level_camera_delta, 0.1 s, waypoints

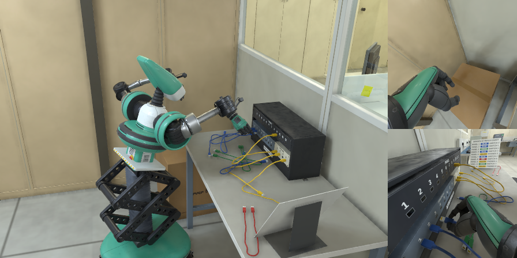R 348 914 1985, 64 76 11, 22 -5 -97, 2, tips 13 34 124, 17 58 126, 6 45 63, -10 43 56, -22 42 51. L -79 815 2337, 21 98 -6, -27 0 -96, 14, tips 15 -27 124, 15 -68 126, 6 -43 74, -10 -40 66, -21 -39 59. Base. Camera 1776, 0 41 91, 100 0 0

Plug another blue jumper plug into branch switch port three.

R500499499500499500498t502512496i501488496m500500500r500500500l500500501 L500500500500500500499t500500500i500500500m500500500r500500500l500500500 B500500500
